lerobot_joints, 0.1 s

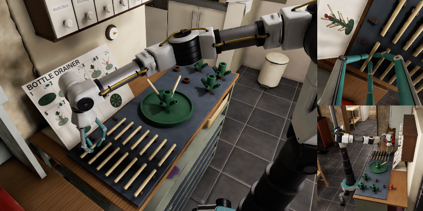R joints 75 0 -90 46 79 -79 -111, 707 19 38, 0 0 -100, -93 36 0, 19, tips 0 -12 200, 15 8 199, -15 9 200. Torso joints 490. Camera 333 480 723, 17 -73 -66, -97 -23 0
{"j1.pos": 75.3, "j2.pos": -0.2, "j3.pos": -90.3, "j4.pos": 46.0, "j5.pos": 79.1, "j6.pos": -79.4, "j7.pos": -111.4, "grip.pos": 11, "thumb_x.pos": 0.0, "thumb_y.pos": -12.2, "thumb_z.pos": 199.8, "index_x.pos": 14.8, "index_y.pos": 8.5, "index_z.pos": 199.4, "middle_x.pos": -15.5, "middle_y.pos": 8.8, "middle_z.pos": 200.2, "t1.pos": 490.2}

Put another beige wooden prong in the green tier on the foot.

{"j1.pos": 77.4, "j2.pos": 4.6, "j3.pos": -91.4, "j4.pos": 56.6, "j5.pos": 79.2, "j6.pos": -83.5, "j7.pos": -100.0, "grip.pos": 2, "thumb_x.pos": 0.0, "thumb_y.pos": -6.8, "thumb_z.pos": 198.1, "index_x.pos": 13.4, "index_y.pos": 4.3, "index_z.pos": 198.4, "middle_x.pos": -14.6, "middle_y.pos": 6.1, "middle_z.pos": 199.6, "t1.pos": 492.0}
